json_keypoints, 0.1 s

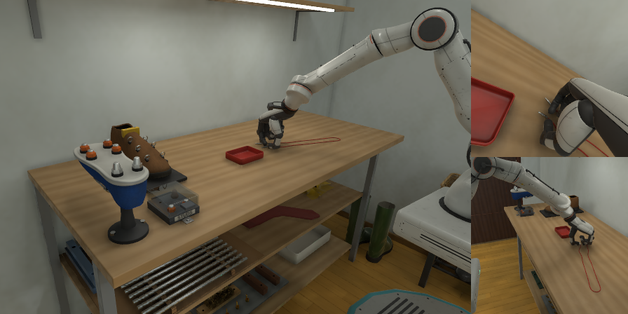R 735 180 -1, 0 0 -100, 99 -12 0, 5, tips 24 48 154, 25 86 157, 9 62 105, -14 57 94, -30 55 84. Base. Camera -174 1013 445, 75 -55 -37, -58 -81 4
{"arm": {"points": [735.3, 179.3, 118.7, 722.9, 181.1, -1.3, 747.6, 178.1, -1.3], "thumb": [24.2, 47.8, 154.5], "index": [25.3, 86.0, 156.9], "middle": [9.2, 61.7, 105.3], "ring": [-13.7, 56.9, 93.8], "little": [-30.4, 55.3, 84.1]}, "base": [0.0, 0.0, 0.000]}

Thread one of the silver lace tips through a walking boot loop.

{"arm": {"points": [735.3, 179.3, 118.5, 725.2, 180.8, -1.4, 745.1, 178.4, -1.5], "thumb": [24.2, 51.8, 154.5], "index": [25.3, 81.5, 156.9], "middle": [8.9, 62.1, 104.5], "ring": [-13.7, 56.8, 93.8], "little": [-29.8, 55.5, 83.3]}}
